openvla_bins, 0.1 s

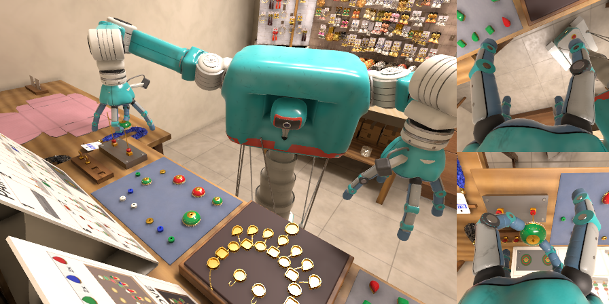R -288 -67 708, -3 85 52, 8 52 -85, 35, tips 0 -25 111, 76 0 121, 0 23 111, -76 0 122. L 291 90 460, -3 85 53, -97 -16 20, 126, tips 0 73 123, 73 0 123, 0 -73 123, -73 0 123. Base. Camera 431, 3 -85 -53

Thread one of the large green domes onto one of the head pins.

128 136 133 128 128 128 41 128 128 128 128 128 128 128 128 128 128 128 128 128 128 128 128 128 128 255 128 128 128 128 128 128 128 128 128 128 128 128 128 128 128
